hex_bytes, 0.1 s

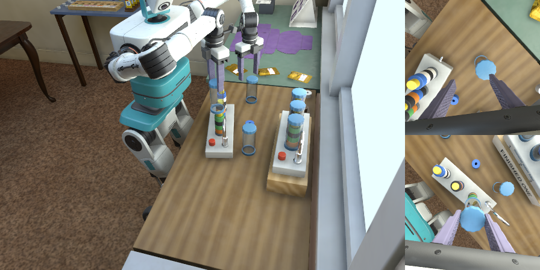R 6 650 1036, 0 100 0, 46 1 -89, 54. L 162 769 1295, -1 100 -1, 82 1 57, 80. Base. Camera 946, -5 66 75, 100 7 0

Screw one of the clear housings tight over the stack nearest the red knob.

8227FC8118018067E6A7383387882D8018057C560B800800800
